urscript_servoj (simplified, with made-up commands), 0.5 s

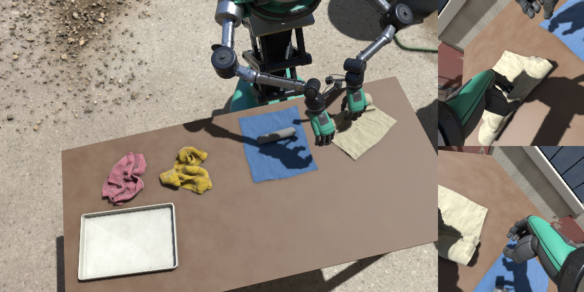R joints 85 25 -79 85 51 -68 48, 616 -16 905, 0 0 -100, 97 25 -1, 24, tips 15 27 124, 21 66 125, 4 66 125, -13 67 122, -27 69 109. L joints 57 44 -60 112 37 -83 60, 513 135 838, -11 -2 -99, -99 -5 11, 22, tips 18 -28 125, 20 -67 126, 4 -62 125, -13 -58 121, -27 -60 109. Torso joints 227. Base. Camera 1146 -445 2154, -42 3 -91, 21 97 -7
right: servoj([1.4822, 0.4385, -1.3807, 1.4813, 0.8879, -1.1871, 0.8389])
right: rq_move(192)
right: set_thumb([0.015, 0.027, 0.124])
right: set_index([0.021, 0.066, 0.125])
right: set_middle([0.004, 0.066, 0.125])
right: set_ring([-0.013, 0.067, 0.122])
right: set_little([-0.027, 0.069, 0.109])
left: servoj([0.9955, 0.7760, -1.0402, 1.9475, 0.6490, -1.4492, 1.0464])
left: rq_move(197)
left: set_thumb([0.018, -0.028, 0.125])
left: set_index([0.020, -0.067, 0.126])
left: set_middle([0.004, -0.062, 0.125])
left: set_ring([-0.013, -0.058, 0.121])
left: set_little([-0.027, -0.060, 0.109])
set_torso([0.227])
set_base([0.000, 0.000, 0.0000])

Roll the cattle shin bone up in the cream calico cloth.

right: servoj([1.4825, 0.4367, -1.3809, 1.4784, 0.8882, -1.1869, 0.8378])
right: rq_move(191)
right: set_index([0.021, 0.067, 0.125])
right: set_middle([0.004, 0.067, 0.126])
right: set_little([-0.028, 0.069, 0.110])
left: servoj([0.9628, 0.8227, -1.0557, 2.0088, 0.5860, -1.3712, 1.0250])
left: rq_move(237)
left: set_thumb([0.016, -0.038, 0.122])
left: set_index([0.020, -0.060, 0.124])
left: set_middle([0.004, -0.061, 0.124])
set_base([0.000, 0.000, 0.0001])
